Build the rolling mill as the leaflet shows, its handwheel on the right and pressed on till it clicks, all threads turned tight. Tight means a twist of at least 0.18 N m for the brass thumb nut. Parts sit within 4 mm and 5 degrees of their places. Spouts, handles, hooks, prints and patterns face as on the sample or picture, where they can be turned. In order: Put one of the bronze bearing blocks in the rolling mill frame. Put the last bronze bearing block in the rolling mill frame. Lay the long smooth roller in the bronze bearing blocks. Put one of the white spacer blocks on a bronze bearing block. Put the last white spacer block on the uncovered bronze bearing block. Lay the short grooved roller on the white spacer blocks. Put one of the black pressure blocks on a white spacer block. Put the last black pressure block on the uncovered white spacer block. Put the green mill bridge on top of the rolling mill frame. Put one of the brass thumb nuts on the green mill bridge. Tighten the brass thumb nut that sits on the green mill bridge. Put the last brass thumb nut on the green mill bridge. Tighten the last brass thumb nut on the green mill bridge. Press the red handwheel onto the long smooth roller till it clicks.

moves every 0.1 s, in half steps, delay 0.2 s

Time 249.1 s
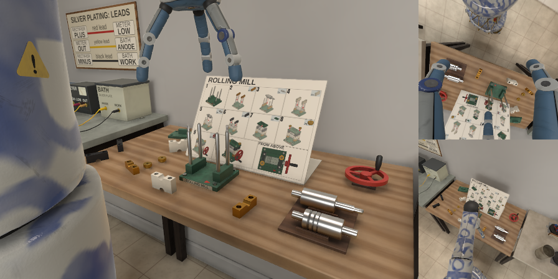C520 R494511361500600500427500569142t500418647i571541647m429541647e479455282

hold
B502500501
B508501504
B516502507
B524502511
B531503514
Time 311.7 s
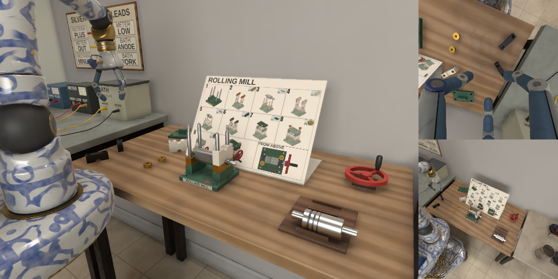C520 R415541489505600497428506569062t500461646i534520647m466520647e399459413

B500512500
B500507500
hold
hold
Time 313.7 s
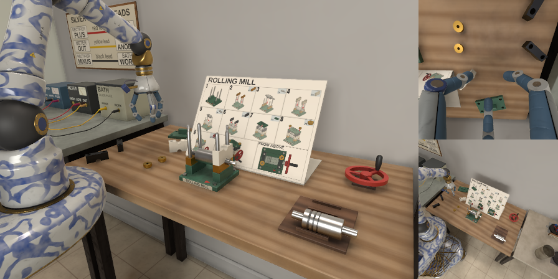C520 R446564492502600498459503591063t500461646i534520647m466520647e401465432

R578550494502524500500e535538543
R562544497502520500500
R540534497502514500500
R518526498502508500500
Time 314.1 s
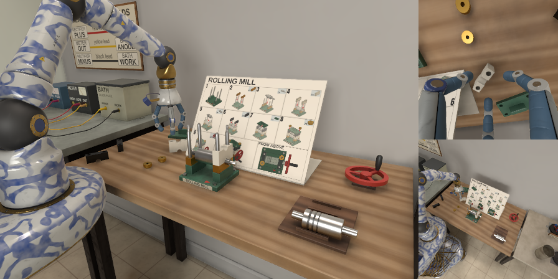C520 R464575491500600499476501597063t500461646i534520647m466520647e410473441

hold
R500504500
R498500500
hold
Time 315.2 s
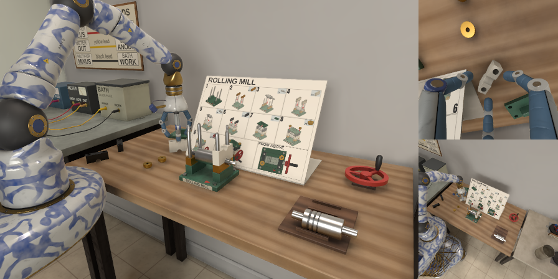C520 R467580491500600500481500598063t500461646i534520647m466520647e414477445

R500530504
R500520502
R500510500
hold
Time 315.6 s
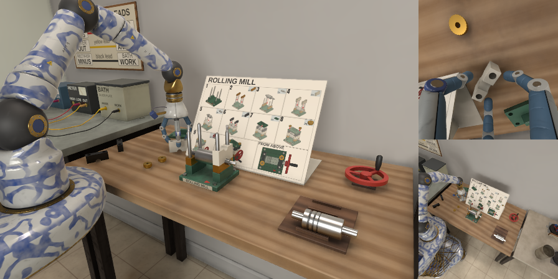C520 R467587493500600500482500598063t500461646i534520647m466520647e415480448

hold
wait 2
Rt500505500i495497500m505497500
Rt500511500i490494500m510494500
Rt500511500i489494500m510494500
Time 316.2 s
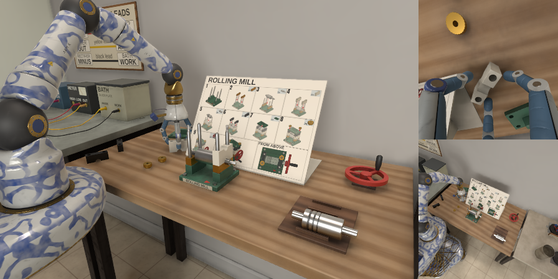C520 R467588493500600500482500598062t500461646i534520647m466520647e415481448

Rt500511500i489494500m511494500
Rt500511500i489494500m511494500
Rt500503499i496498498m504498498
Rt500499500i498499500m502499500
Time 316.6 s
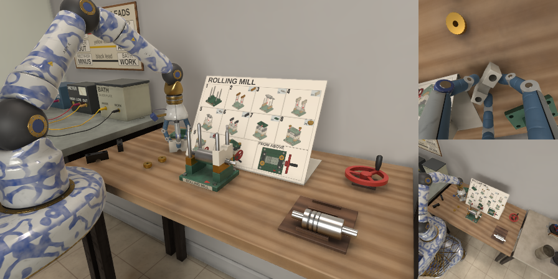C520 R467588493500600500482500598035t500475646i522513647m478513647e415481448

Rt500501499i499499499m501498499
Rt500507499i493495498m507495498
Rt500511497i488493495m512493495
Rt500512495i487491493m514492493
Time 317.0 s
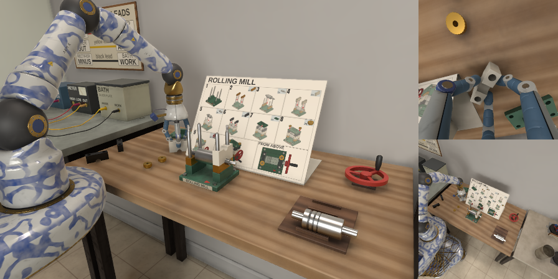C520 R467588493500600500482500598029t500476646i518511646m481511646e415481448

Rt500512495i490492494m510492494
Rt500512495i492492495
Rm507492496
hold
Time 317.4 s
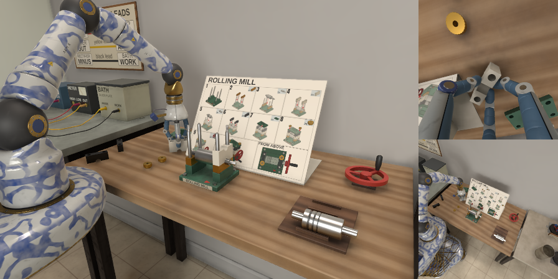C520 R467588493500600500482500598019t500478646i511510644m489510644e415481448

hold
R500484500
R500466500500504500500
R502444496500522500500
R504430490500544500500
R508428480500562502500
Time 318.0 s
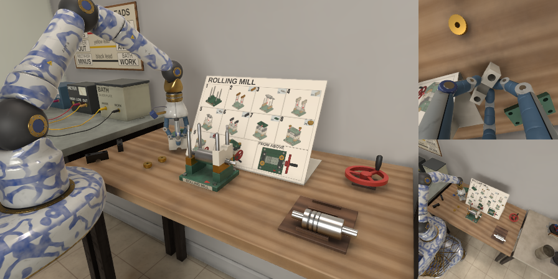C520 R467585493500600500483500599018t500478647i511510644m490510644e415479447

R513434468500570502500
R517442458500574502500e484480480
R519450450500574504500e486482480
R523454442500574504500i495492497m505492496
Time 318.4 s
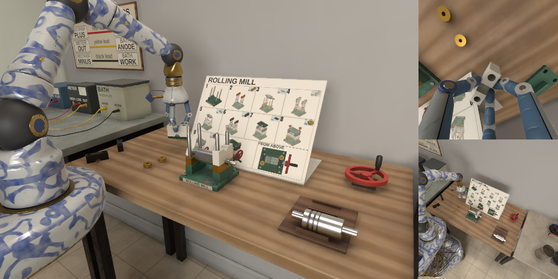C520 R469570489499600501524499597017t500478647i510510644m490510644e411474442

R525456435498572502500
R525458431498572502500
R527462429498574504500
R529464427498572504500
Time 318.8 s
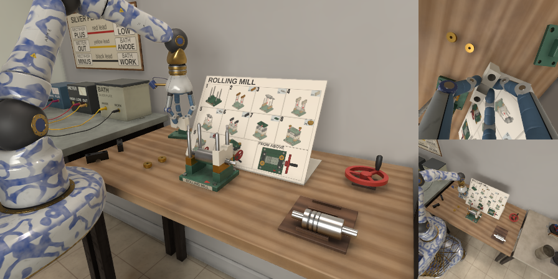C520 R473560476498600502570500571017t500478647i510509644m490510644e409470437

R529464427498572504500e500490486
R527464427496572504500
R529462427496574504500
R529462425496574502500
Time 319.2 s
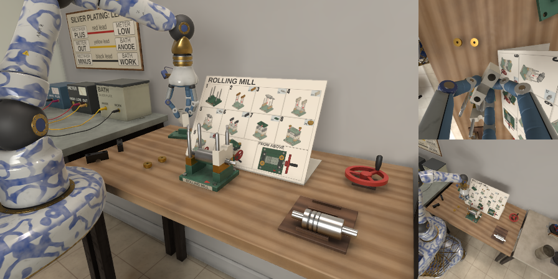C520 R479552461496600503597503525017t500478647i510509644m490510644e409466432

R527464427496572502500i495491496m504491496
R523474440496564504500
R519484452498556504500e510508510
R511498470498538502500
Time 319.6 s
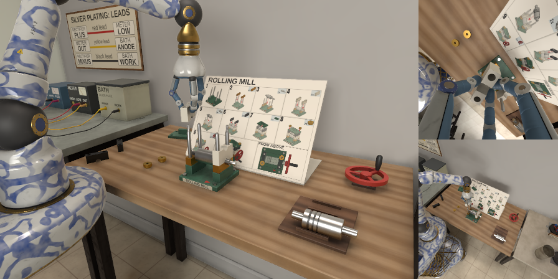C520 R485544446495600503596505471017t500478647i510509644m490509644e410465429

R506506486498522500500
R502506496i494493496m506493496
R500502500
hold
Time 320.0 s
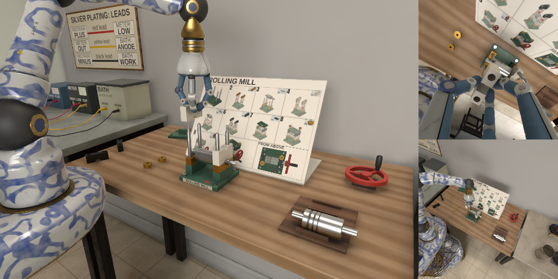C520 R488543439494600503582507444017t500477647i510509644m490509644e412466431

hold
hold
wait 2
R502504506
R504510512502500502500
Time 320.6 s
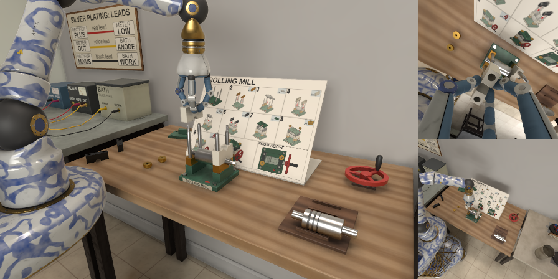C520 R488544439494600503582506443017t500478647i510509644m490509644e412466431

R504518512
R502524508502500500500
R500526504502500500500
R500528500
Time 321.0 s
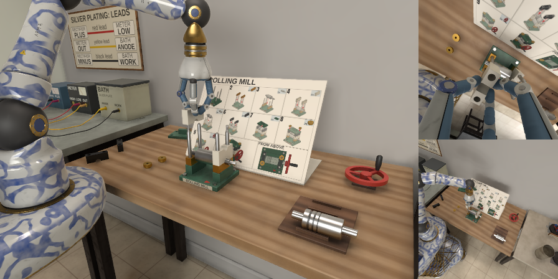C520 R488547441494600504582508443017t500478647i510509644m490509644e413468432

R500534500
R498542500
R498550500
R500558498
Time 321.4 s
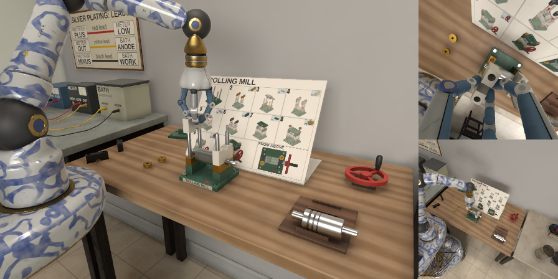C520 R488554441493600505582508443017t500478647i510509644m490510644e414469434

R500560498
R500558500
R498544500e510516518
R500528500
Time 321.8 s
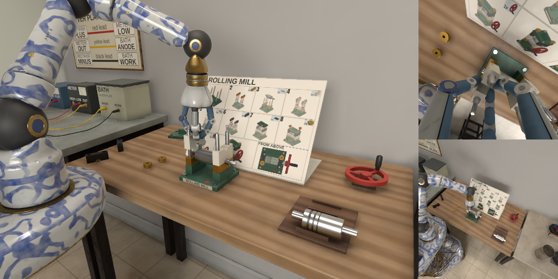C520 R488566441493600505582508443017t500478647i510509644m491510644e417472437

hold
R500502498
hold
hold
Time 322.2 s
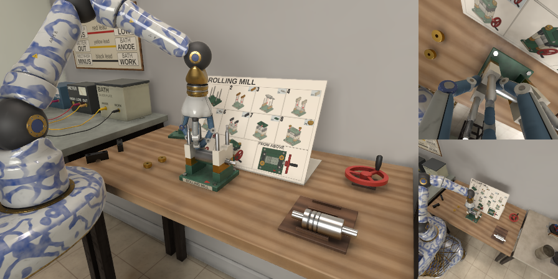C520 R488572441493600505582508443017t500478647i510509644m491510644e419474440

R500500500t500509496i496494497m504494497
Rt500503499i499498499m501498499
Rt500499500i501500500m499500500
Rt500499500i501501500m499501500
Rt500499500i502501500m498501500
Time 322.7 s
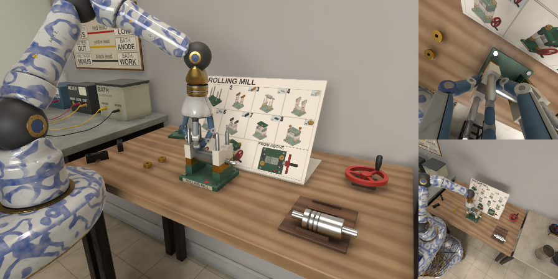C520 R488572441494600505582508443018t500477647i510509644m491510644e419474440

Rt500498500i502501500m497501500
Rt500495500i508503501m492503501
Rt500492500i513505502m487505502
Rt500495500i512504502m488504502
Ri508503501m491502501
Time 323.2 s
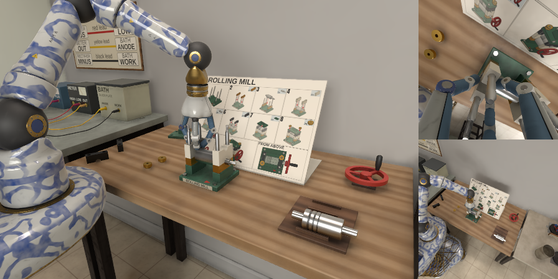C520 R488572441493600505582508443025t500473647i513512644m487512644e419474440

Ri505501501m495501501
hold
hold
hold
